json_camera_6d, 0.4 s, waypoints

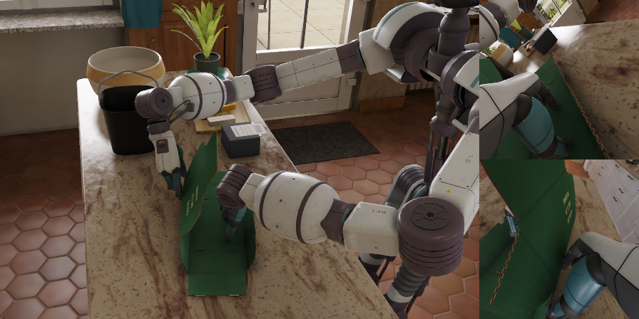R -171 71 1465, 23 69 68, 0 70 -71, 47, tips 21 12 153, 20 104 155, 9 54 87. L -31 186 1388, -19 82 53, 4 55 -83, 41, tips 21 -16 153, 21 -100 154, 9 -55 91. Base. Camera 938, 3 -84 -55
{"right": {"position": [-0.171, 0.071, 1.465], "rotation": [0.973, -0.163, -0.164, -0.002, 0.703, -0.712], "gripper": 0.047, "thumb": [0.021, 0.012, 0.153], "index": [0.020, 0.104, 0.155], "middle": [0.009, 0.054, 0.087]}, "left": {"position": [-0.031, 0.186, 1.388], "rotation": [0.981, 0.134, 0.138, 0.042, 0.549, -0.835], "gripper": 0.041, "thumb": [0.021, -0.016, 0.153], "index": [0.021, -0.100, 0.154], "middle": [0.009, -0.055, 0.091]}, "base": [0.000, 0.000, 0.000]}

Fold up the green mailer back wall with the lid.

{"right": {"position": [-0.126, 0.075, 1.468], "rotation": [0.994, -0.090, -0.066, 0.018, 0.712, -0.702], "gripper": 0.054, "thumb": [0.021, 0.008, 0.153], "index": [0.022, 0.110, 0.155], "middle": [0.009, 0.054, 0.093]}, "left": {"position": [-0.032, 0.204, 1.396], "rotation": [0.983, 0.129, 0.133, 0.043, 0.540, -0.840], "gripper": 0.019, "thumb": [0.022, -0.029, 0.152], "index": [0.023, -0.087, 0.153], "middle": [0.009, -0.054, 0.085]}, "base": [0.000, 0.000, 0.000]}
